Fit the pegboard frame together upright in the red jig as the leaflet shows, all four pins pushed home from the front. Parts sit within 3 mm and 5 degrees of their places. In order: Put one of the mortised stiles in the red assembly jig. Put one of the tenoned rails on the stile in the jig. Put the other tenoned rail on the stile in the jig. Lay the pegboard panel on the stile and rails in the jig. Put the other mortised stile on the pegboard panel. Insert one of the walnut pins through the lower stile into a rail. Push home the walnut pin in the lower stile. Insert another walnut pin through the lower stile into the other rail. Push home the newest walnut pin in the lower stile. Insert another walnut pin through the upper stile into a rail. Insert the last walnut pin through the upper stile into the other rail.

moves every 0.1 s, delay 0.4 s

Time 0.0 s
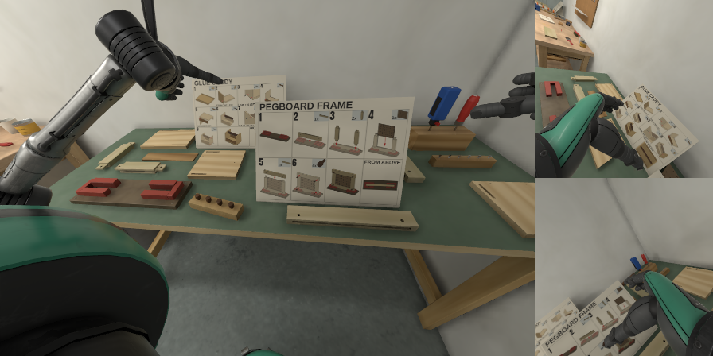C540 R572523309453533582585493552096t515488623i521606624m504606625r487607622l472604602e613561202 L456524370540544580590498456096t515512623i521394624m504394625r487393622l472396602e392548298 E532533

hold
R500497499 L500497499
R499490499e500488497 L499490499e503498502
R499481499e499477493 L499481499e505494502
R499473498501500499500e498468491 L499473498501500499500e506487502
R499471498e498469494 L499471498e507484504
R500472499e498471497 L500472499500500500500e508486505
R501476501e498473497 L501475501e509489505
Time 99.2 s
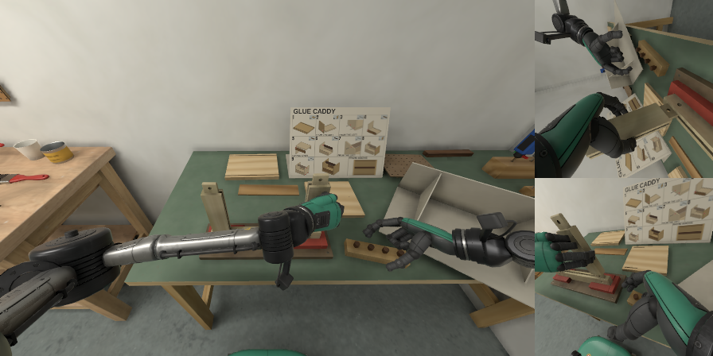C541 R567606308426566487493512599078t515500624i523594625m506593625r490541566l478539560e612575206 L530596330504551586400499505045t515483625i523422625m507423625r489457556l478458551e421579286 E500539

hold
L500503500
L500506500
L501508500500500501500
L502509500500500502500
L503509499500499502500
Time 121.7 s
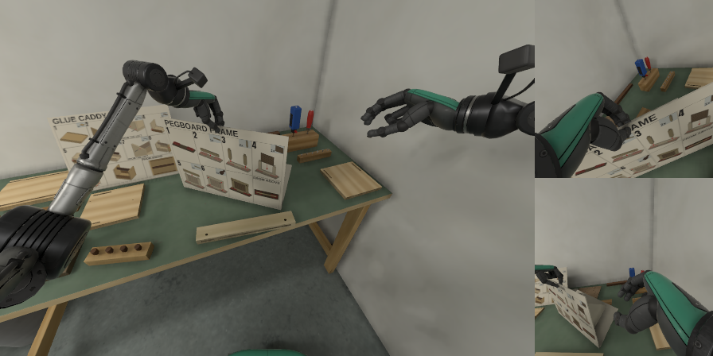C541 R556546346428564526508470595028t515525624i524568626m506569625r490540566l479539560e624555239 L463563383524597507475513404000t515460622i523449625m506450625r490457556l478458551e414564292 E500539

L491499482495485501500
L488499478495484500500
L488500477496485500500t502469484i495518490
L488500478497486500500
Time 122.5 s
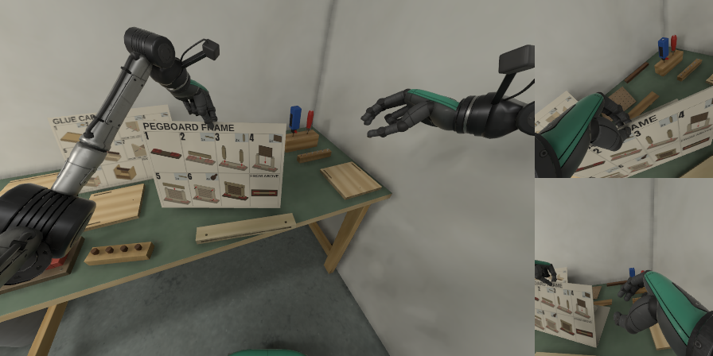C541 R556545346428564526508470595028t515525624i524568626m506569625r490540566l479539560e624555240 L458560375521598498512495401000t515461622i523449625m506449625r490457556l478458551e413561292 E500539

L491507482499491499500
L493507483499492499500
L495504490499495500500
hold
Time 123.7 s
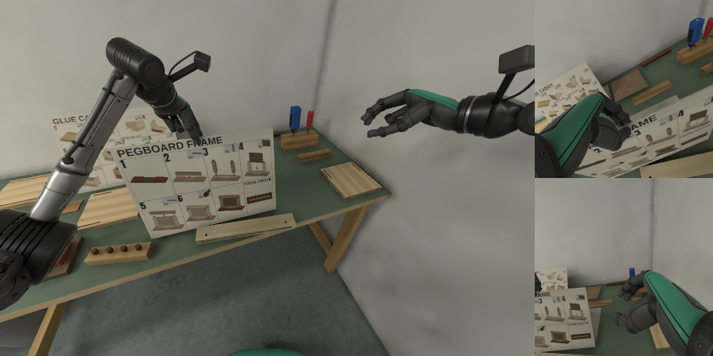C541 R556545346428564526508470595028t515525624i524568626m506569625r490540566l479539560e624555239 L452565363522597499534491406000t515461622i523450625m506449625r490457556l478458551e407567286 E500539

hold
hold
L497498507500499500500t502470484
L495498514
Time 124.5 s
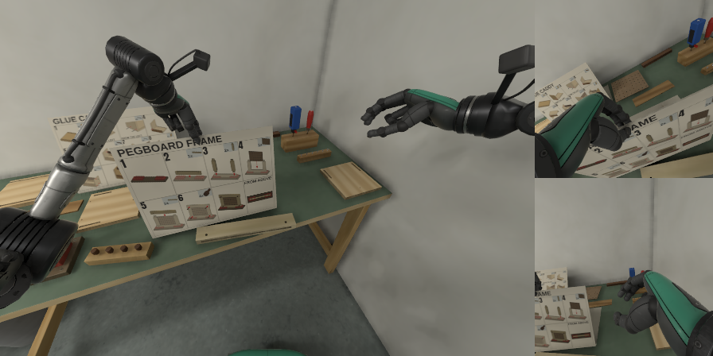C541 R556545346428564526508470595028t515525624i524568626m506569625r490540566l479539560e624555240 L451564366522597499535491407000t515461622i523450625m506450625r490457556l478458551e408566288 E500539

L497511509497500498500
L495510513495500498500
L494512517493500498500
L493513519491500498500
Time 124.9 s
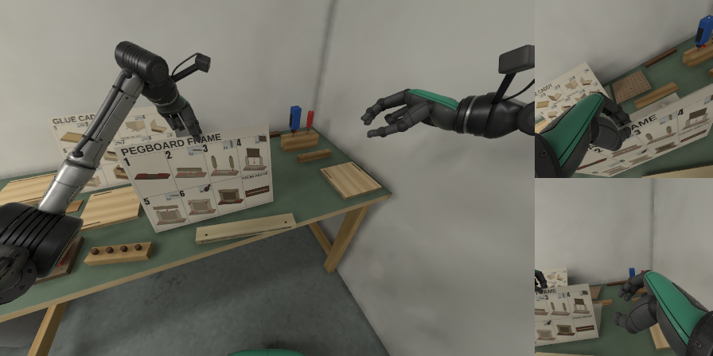C541 R556546346428564526508470595028t515525624i524568626m506569625r490540566l479539560e624555239 L449568371523597498537489408000t515461622i523450624m506450625r490457556l478458551e409566288 E500539

L493514520491500498500
L493515519491500498500t501470485m498519486
L495515516492500498500
L496514513493500498500
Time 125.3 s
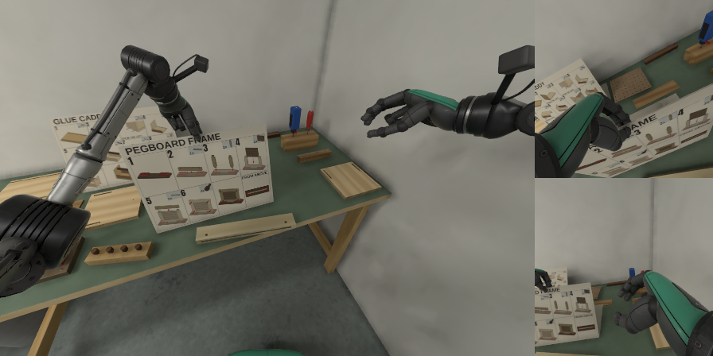C541 R556546346428564526508470595028t515525624i524568626m506569625r490540566l479539560e624555240 L446570378526596490536481409000t515461622i523450624m506450624r490457556l478458551e413562292 E500539

L496514512494500498500
L496514511494500499500
L498511506
L500503502499500500500
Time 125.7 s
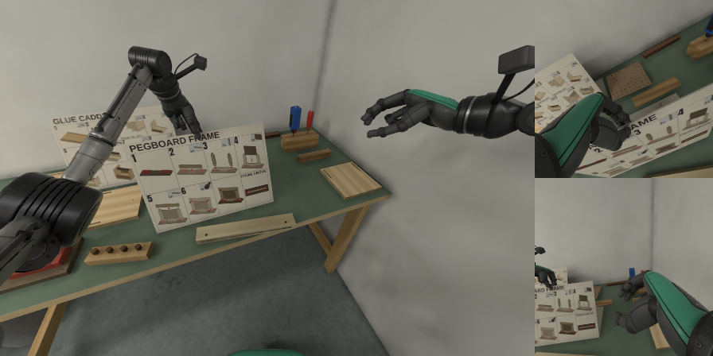C541 R556546346428564526508470595028t515525624i524568626m506569625r490540566l479539560e624555240 L444573385530593480535470411000t515461622i523450624m507450624r490457556l478458551e419555297 E500539

L500503500
hold
Lt501477490i497514493m498514491
Lt500492497i499505498m499505497
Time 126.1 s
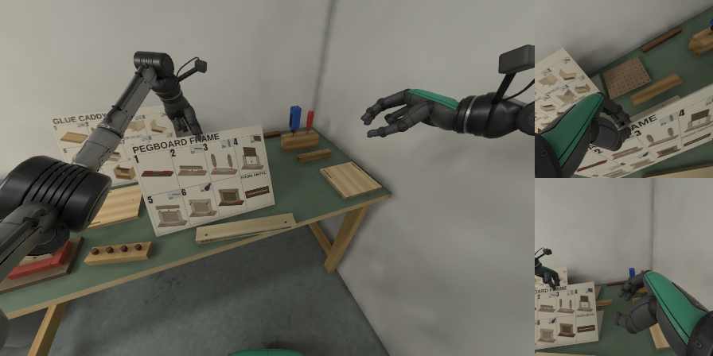C541 R556545346428564526508470595028t515525624i524568626m506569625r490540566l479539560e624555240 L443576387531592475535465413000t515461622i523450624m507450624r490457556l478458551e422552299 E500539

Lt500501500i502500500m500499500
Li504499500
Lt500501500i501498500m500498500
Lt500501499i500497500m500497500
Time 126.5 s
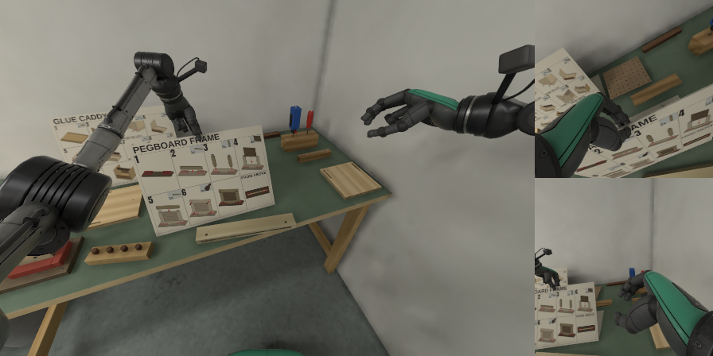C541 R556545346428564526508470595028t515525624i524568626m506569625r490540566l479539560e624555240 L443576387531592475534465413000t514462623i519450624m506450624r490457556l478458551e422552299 E500539

L500502500t500504499i500492500m500492500r500501501l500501501
Lt501511501i501486501m500486501r500501502
Lt501518501i501483501m500483501r500502506l500501504
Lt501512502i501487501m500487501r500501504l501501504
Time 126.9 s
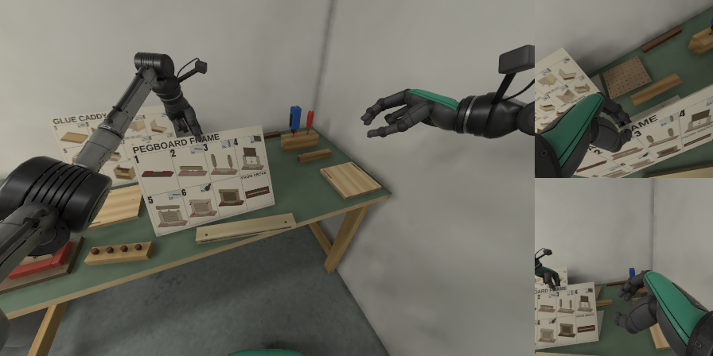C541 R556545346428564526508470595028t515525624i524568626m506569625r490540566l479539560e624555240 L443577387531592475535465413003t514466623i523448624m506448624r490457556l478458551e423552299 E500539

Lt500503500r500501507l501501506
Lt500498500i500497500r500501505
Ll501501504
Ll500500502
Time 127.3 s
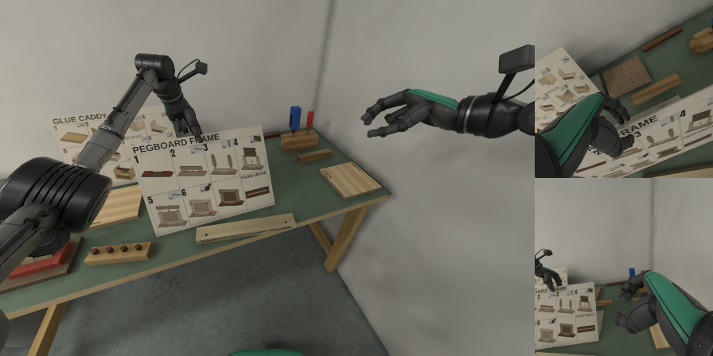C541 R556545346428564526508470595028t515525624i524568626m506569625r490540566l479539560e624555240 L443577387531592475535465413035t515481624i524431625m506430625r490459560l478460554e423552299 E500539

Lr500500501
hold
hold
L498486505l501500500
L496473511
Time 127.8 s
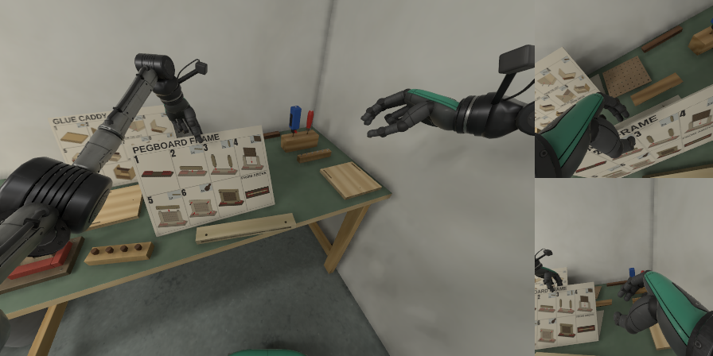C541 R556545346428564526508470595028t515525624i524568626m506569625r490540566l479539560e624555240 L443577387531592475535465413036t515479624i524428625m506428625r490460566l478461559e422552299 E500539

L495464512501500499500
L494466507502501498500
L492475492504503495500
L491486477506504491500
L489494467507505489500e458542479
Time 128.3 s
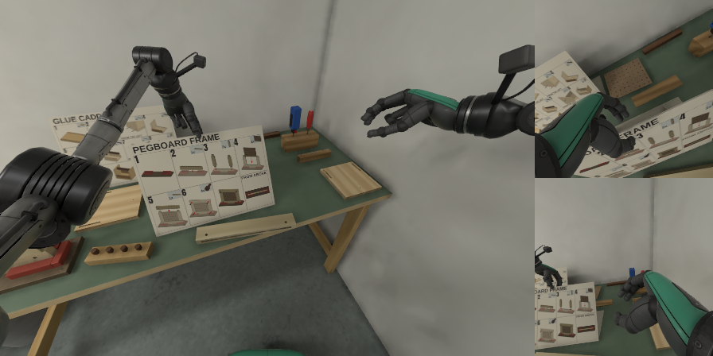C541 R556545346428564526508470595028t515525624i524568626m506569625r490540566l479539560e624555240 L442570390531592475534464413036t515479624i524428625m506428625r490460566l479461559e426543301 E500539

L489494459507506486500e458542473
L489495452508508484500
L489499447509508484500
L488504445509508484500
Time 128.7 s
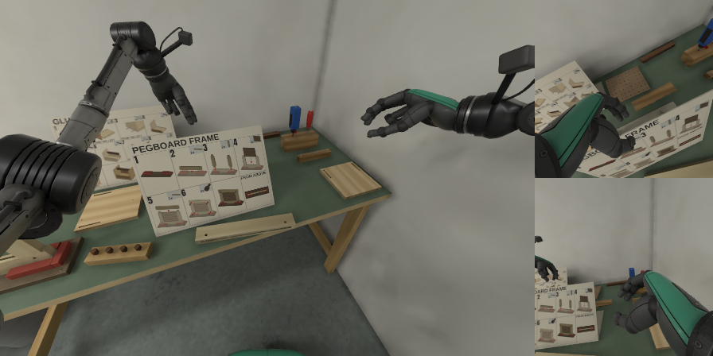C541 R556546346428564526508470595028t515525624i524568626m506569625r490540566l479539560e624555239 L439561386538590479528468410036t515479624i524428625m506428625r490460566l479461559e416550297 E500539

L489513444507507486500
L490520444506507487500
L493527447505506489500
L494532450504505491500
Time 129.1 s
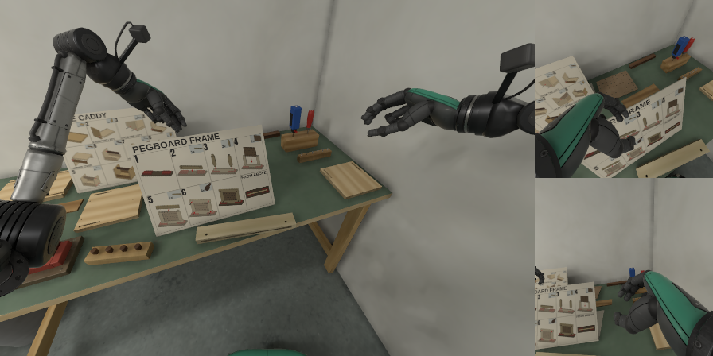C541 R556545346428564526508470595028t515525624i524568626m506569625r490540566l479539560e624555239 L436559367554583486513476404036t515479624i524428625m506428625r490460566l479461559e401568281 E500539

L495536452503504492500e506536444
L496538454503504493500e513534445
L497540456502503495500e517529446
L498542458501503496500
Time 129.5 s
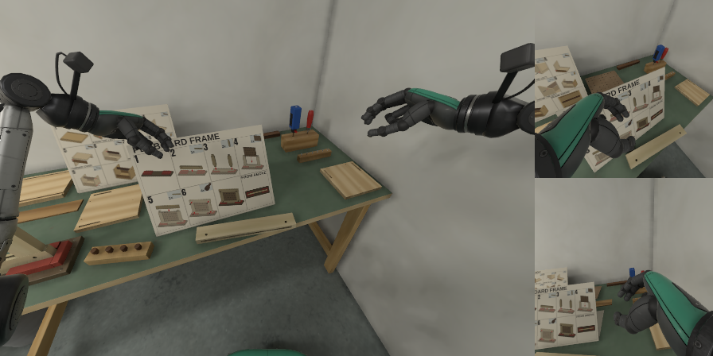C541 R556545346428564526508470595028t515525624i524568626m506569625r490540566l479539560e624555240 L432568346566574489502484401036t515479624i524428625m506428625r490460566l479461559e396584259 E500539

L498544460501503497500
L498545461501502497500
L499545461501502498500
L499541465501501498500
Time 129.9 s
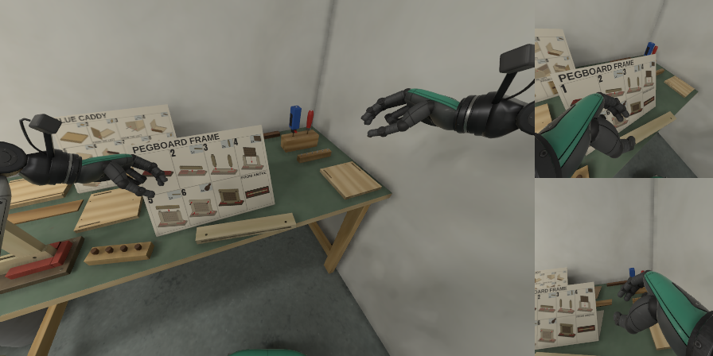C541 R556545346428564526508470595028t515525624i524568626m506569625r490540566l479539560e624555240 L431583328571569490497489401036t515479624i524428625m506428625r490460566l479461559e402597237 E500539

L499526478
hold
hold
hold
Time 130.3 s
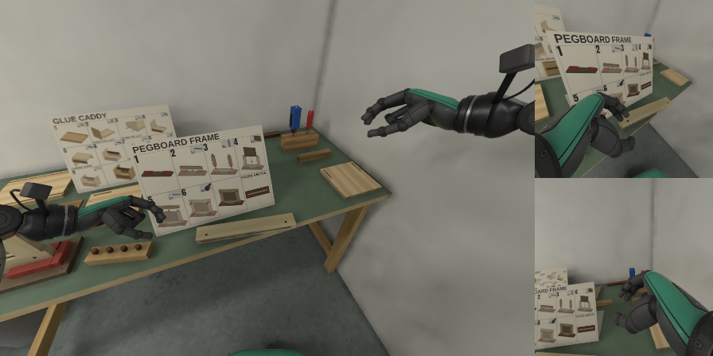C541 R556545346428564526508470595028t515525624i524568626m506569625r490540566l479539560e624555240 L430601312574567490494491401036t515479624i524428625m506428625r490460566l479461559e412602216 E500539

hold
hold
L500500500
L500500501
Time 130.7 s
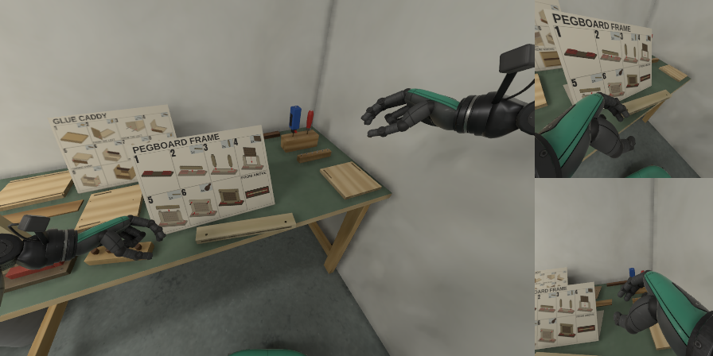C541 R556545346428564526508470595028t515525624i524568626m506569625r490540566l479539560e624555240 L430605309574566490494491401036t515479624i524428625m506428625r490460566l479461559e413602214 E500539

hold
hold
hold
B500499501
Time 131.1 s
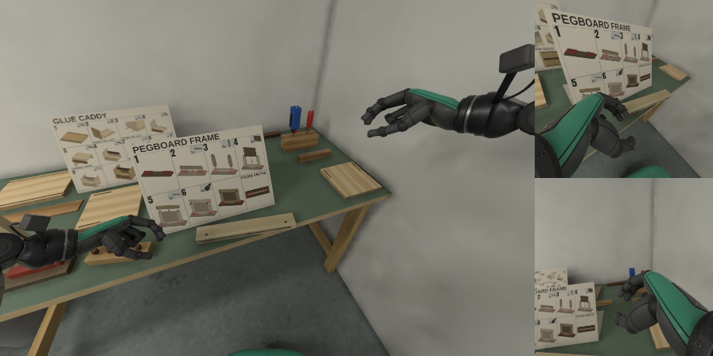C541 R556545346428564526508470595028t515525624i524568626m506569625r490540566l479539560e624555240 L430606309574566490494491401036t515479624i524428625m506428625r490460566l479461559e413602214 E500539

B503498507
B508494518
B515491531
B520487543
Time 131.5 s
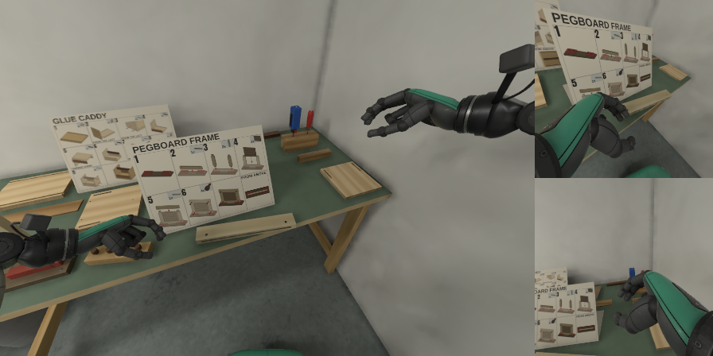C541 R556545346428564526508470595028t515525624i524568626m506569625r490540566l479539560e624555240 L430606309574566490494491401036t515479624i524428625m506428625r490460566l479461559e413602214 E500539

B525484554
B529481563
B533479571
B536478577
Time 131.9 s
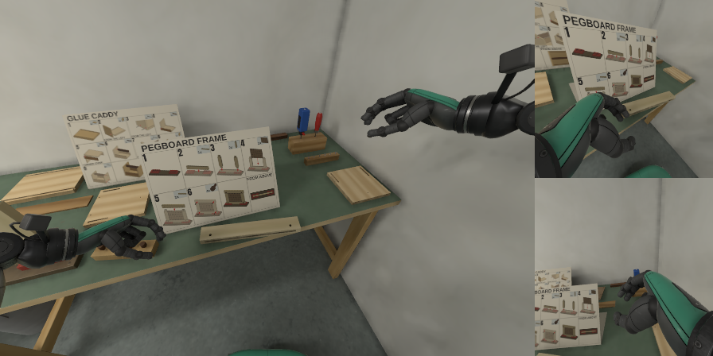C541 R556545346428564526508470595028t515525624i524568626m506569625r490540566l479539560e624555240 L430605309574566490494491401036t515479624i524428625m506428625r490460566l479461559e413602215 E500539

B538477581
B539476582
B539476582
L500500500 B538477580
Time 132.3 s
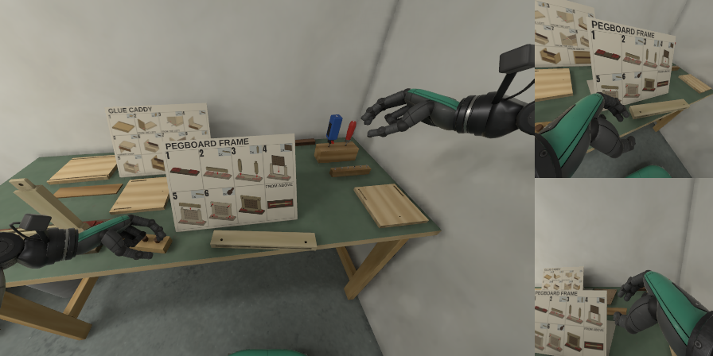C541 R556545346428564526508470595028t515525624i524568626m506569625r490540566l479539560e624555240 L430605309574566490494491401036t515479624i524428625m506428625r490460566l479461559e413602215 E500539

B535479575
B531480568
B528483559
B523485549
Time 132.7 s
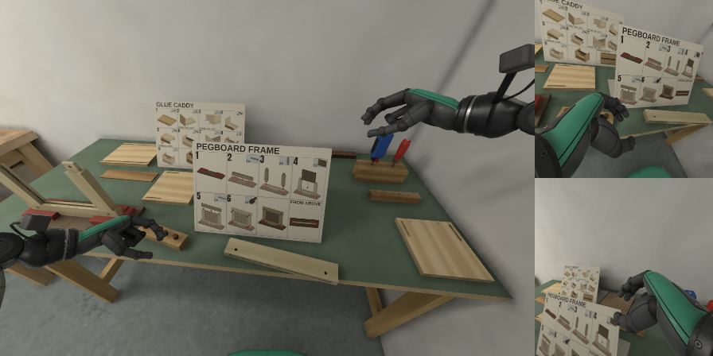C541 R556545346427564526508470595028t515525624i524568626m506569625r490540566l479539560e624555240 L430605309574566490494491401036t515479624i524428625m506428625r490460566l479461559e413602214 E500539

B517489538
B511492526
B506496512
hold
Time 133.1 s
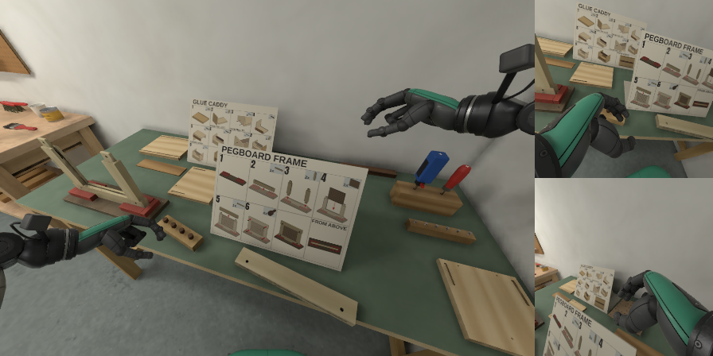C541 R556545346428564526508470595028t515525624i524568626m506569625r490540566l479539560e624555239 L430606309574566489494491401036t515479624i524428625m506428625r490460566l479461559e413602214 E500539

hold
hold
hold
hold
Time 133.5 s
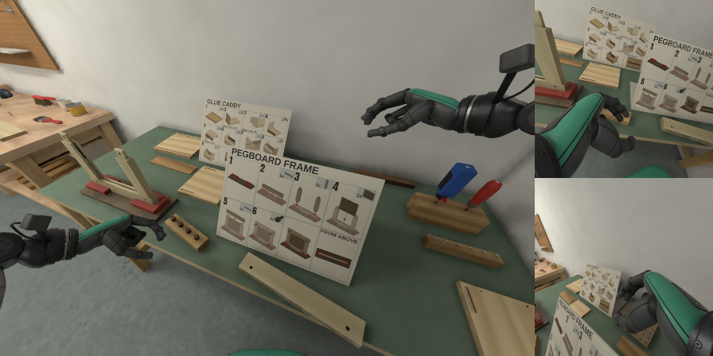C541 R556545346428564526508470595028t515525624i524568626m506569625r490540566l479539560e624555239 L430606309574566489494491401036t515479624i524428625m506428625r490460566l479461559e413602214 E500539

R506516508504499497500
R512532515509497495500
R515543519511496493500
R515543519512496493500
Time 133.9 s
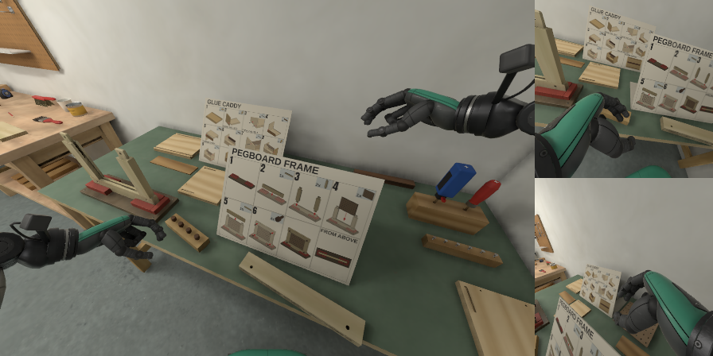C541 R556545346428564526508470595028t515525624i524568626m506569625r490540566l479539560e624555240 L430606309574566490494491401036t515479624i524428625m506428625r490460566l479461559e413602214 E500539

R514543519512497493500
R513543518512497493500
R512543517512496493500
R510543517512496493500
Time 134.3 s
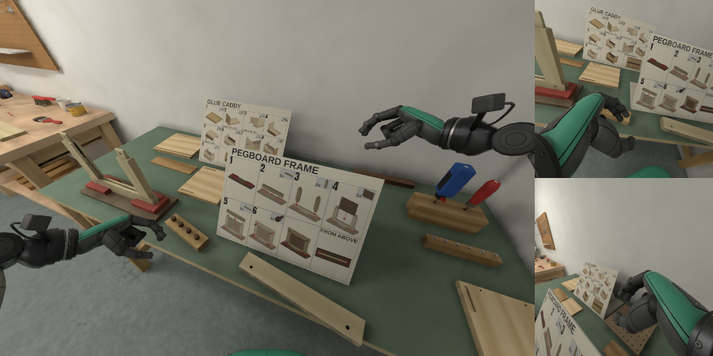C541 R562560353432566532500457590028t515525624i524568626m506569625r490540566l479539560e620566240 L430606309574566490494491401036t515479624i524428625m506428625r490460566l479461559e413602214 E500539

R508544517513496493500
R507545517513496492500
R506545516513496492500
R505545515513497492500
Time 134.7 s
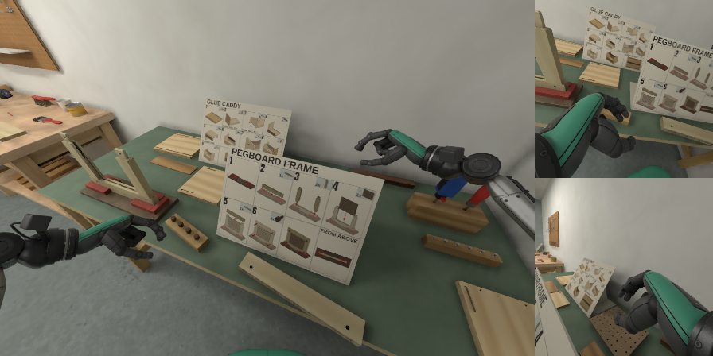C541 R568578361436566540491443582028t515525624i524568626m506569625r490540566l479539560e612580242 L430606309574566490494491401036t515479624i524428625m506428625r490460566l479461559e413602214 E500539

R503545514513497492500
R501545513513497492500
R499542512512496493500
R499539510511497493500
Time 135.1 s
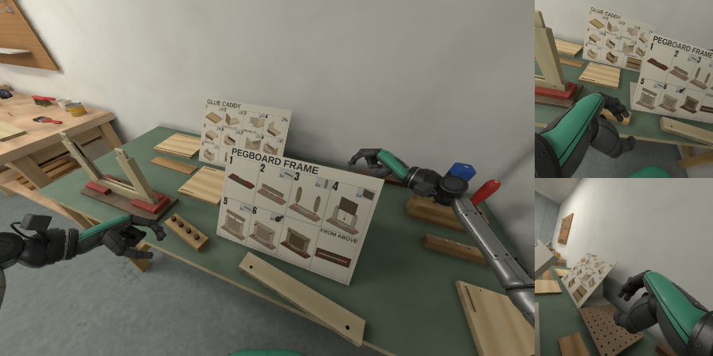C541 R571596368441565548481431570028t515525624i524568626m506569625r490540566l479539560e599592247 L430606309574566490494491401036t515479624i524428625m506428625r490460566l479461559e413602214 E500539

R499534509510497493500
R498530507509498494500
R499527507508498495500
R498524506507498496500
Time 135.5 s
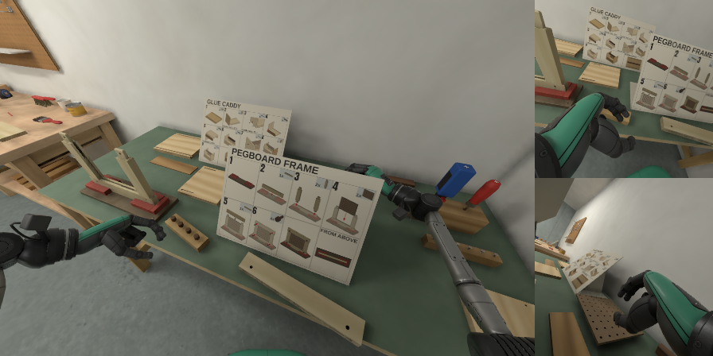C541 R571614373445562556471423556028t515525624i524568626m506569625r490540566l479539560e587597254 L430606309574566490494491401036t515479624i524428625m506428625r490460566l479461559e413602214 E500539

R499515504
hold
R501500500500500499500
hold
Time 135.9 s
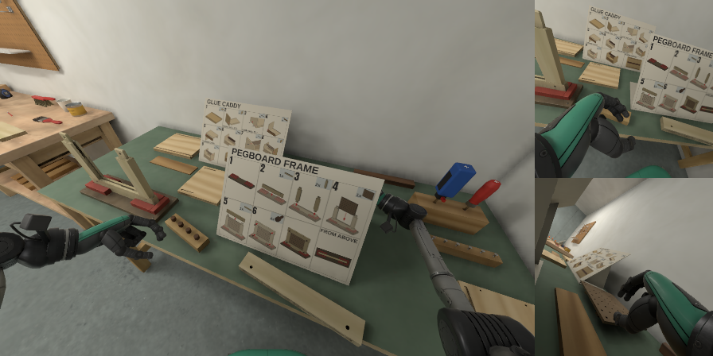C541 R571625376447559561463419546028t515525624i524568626m506569625r490540566l479539560e581596262 L430606309574566490494491401036t515479624i524428625m506428625r490460566l479461559e413602214 E500539

R500501500
R500507501500501500500
R499513503
R496513505500501499500
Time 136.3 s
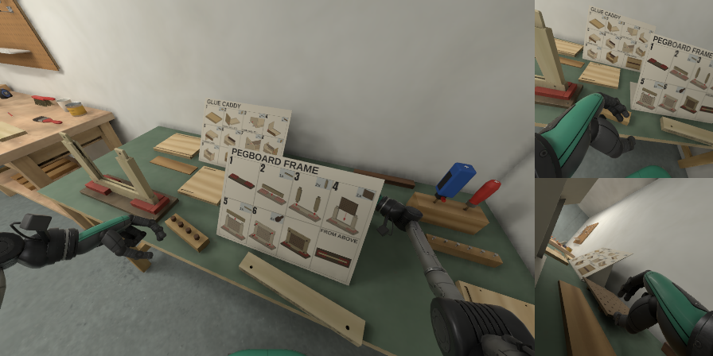C541 R570627377448559562462419545028t515525624i524568626m506569625r490540566l479539560e581596264 L430606309574566490494491401036t515479624i524428625m506428625r490460566l479461559e413602214 E500539

R492508506500501499500
R489504506
R489501505
R492500503
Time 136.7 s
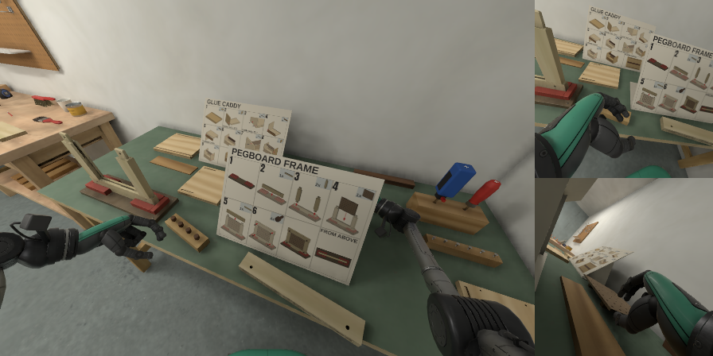C541 R570631378449559562462419545028t515525624i524568626m506569625r490540566l479539560e579595266 L430606309574566490494491401036t515479624i524428625m506428625r490460566l479461559e413602214 E500539

hold
hold
hold
R500495501i500494500m500495500
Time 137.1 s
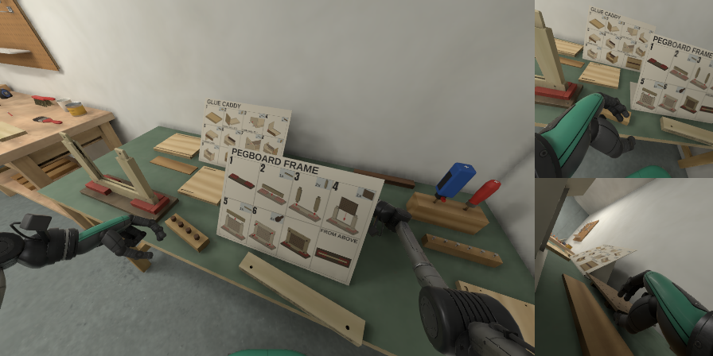C541 R566632380449559563462419546028t515525624i524568626m506569625r490540566l479539560e577595268 L430606309574566490494491401036t515479624i524428625m506428625r490460566l479461559e413602214 E500539

R499490502
R499487502i500494500m500495500
R499488501i500494500m500495500e505501495
R499488501501500501500i500494500m500495500e505500496
R499489502i500494500m500495500e503500498
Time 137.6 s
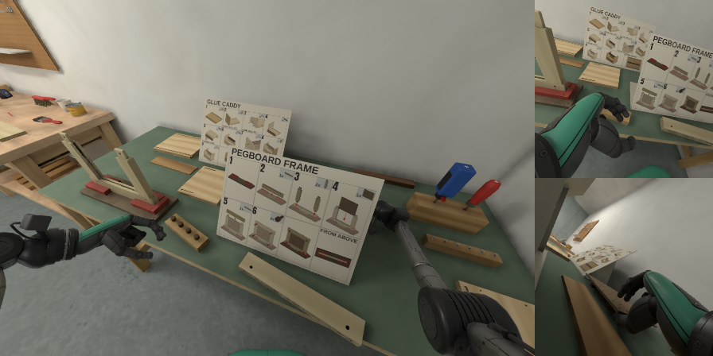C541 R566630380449559563462419546025t515525624i524564626m506565625r490540566l479539560e577595267 L430606309574566490494491401036t515479624i524428625m506428625r490460566l479461559e413602214 E500539

R499490502i500494500m500495500
R499491502i500494499m500495500
R499492501m500495500
R499494501m500495500
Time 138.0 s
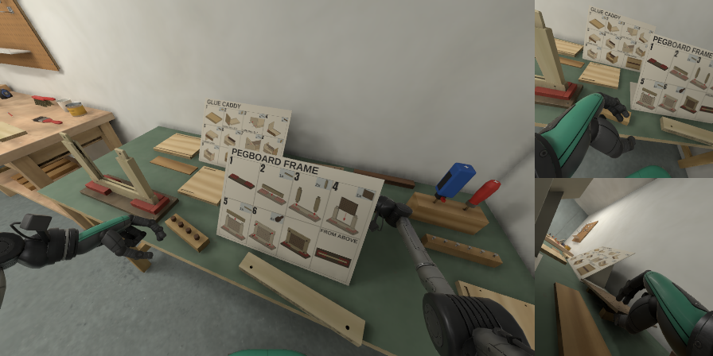C541 R565626381449558563463419545018t515525624i524557626m506559625r490540566l479539560e579595266 L430606309574566490494491401036t515479624i524428625m506428625r490460566l479461559e413602214 E500539

R499495500t501506499i499499499m500499499
R499494501t502519495i498493497m499494496r500500498l500500498
R500494500t503532489i496487494m499489492r500500497l500500497
R500494500t504536483i495484492m499485490r500500497l501500497
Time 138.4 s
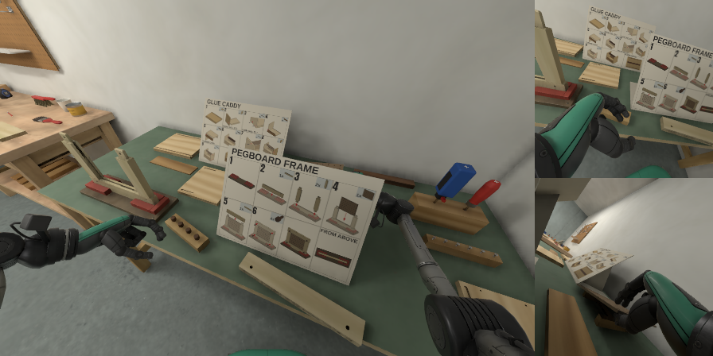C541 R565623382449558563463419545013t515525624i524551625m506553625r490540566l479539560e579595265 L430606309574566490494491401036t515479624i524428625m506428625r490460566l479461559e413602214 E500539

R500494500t504533484i496484492r500500497l501501497
R500494501t505535483i495482492m498483491r500500497
Rr500500497l500500498
R500499500i495482490m499483490r500500497l500500498
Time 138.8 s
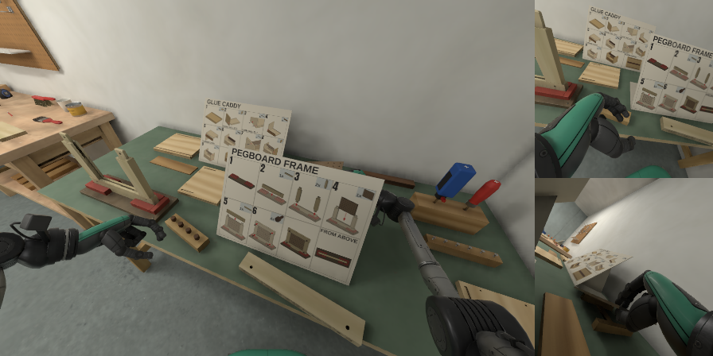C541 R565620382449558563463419545001t515533623i523548624m506551623r490540564l479539557e580596264 L430606309574566490494491401036t515479624i524428625m506428625r490460566l479461559e413602214 E500539

Rt505536482l500500498
Ri495483491r500501497l500501498
R500499500
R499493501
